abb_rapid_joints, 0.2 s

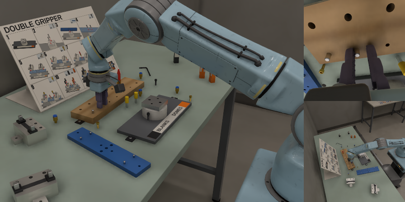R joints -2 64 -30 67 15 66 -51, 696 -140 37, 0 0 -100, 1 -100 0, 18. Torso joints 576. Base. Camera 94 651 549, 41 -79 -45, -88 -47 2
MoveAbsJ [-1.9,64.5,-30.1,67.5,15.4,66.0,-50.7], vmax, fine, tool0;
g_MoveTo 17.8;
Set_torso [575.8];
Set_base [0.0,0.0,0.0];

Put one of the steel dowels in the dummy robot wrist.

MoveAbsJ [-2.0,64.5,-30.2,67.5,15.5,66.0,-50.2], vmax, fine, tool0;
g_MoveTo 0.0;
